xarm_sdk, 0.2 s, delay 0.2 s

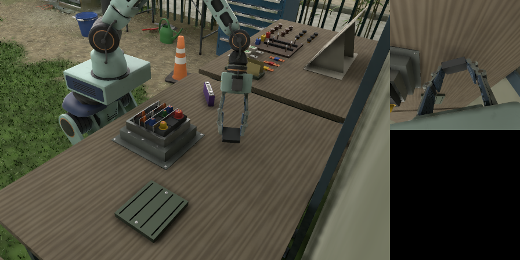R 564 -2 67, 20 -38 -90, 89 47 0, 58. Base. Camera 852 -767 660, -39 70 -60, 85 52 5
arm.set_servo_cartesian([564.3, -1.6, 67.0, 180.0, 25.3, 117.7])
arm.set_gripper_position(358)
base.move(0.0, 0.0, 0.0)

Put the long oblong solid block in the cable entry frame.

arm.set_servo_cartesian([568.1, -7.5, 82.1, 179.6, 7.0, 117.6])
arm.set_gripper_position(302)
